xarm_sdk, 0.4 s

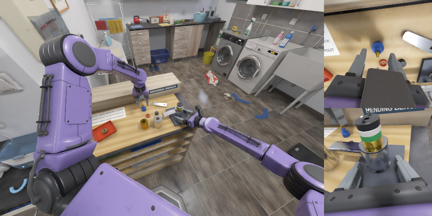R 581 117 41, 33 86 -39, 93 -35 0, 78. L 529 381 78, 0 0 -100, 50 -87 -1, 54. Base. Head 26 48. Camera 116 33 610, 60 29 -74, 44 -90 0
right.set_servo_cartesian([580.6, 116.8, 41.2, 179.9, -66.9, 69.3])
right.set_gripper_position(705)
left.set_servo_cartesian([529.3, 380.7, 77.8, -179.7, 0.1, 29.8])
left.set_gripper_position(486)
base.move(0.0, 0.0, 0.0)
head.move(25.9, 48.0)

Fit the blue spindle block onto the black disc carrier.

right.set_servo_cartesian([581.1, 116.5, 24.5, 179.7, -64.9, 69.7])
left.set_servo_cartesian([532.3, 382.0, 24.6, -179.6, 0.2, 29.8])
base.move(0.2, 0.0, 0.0)
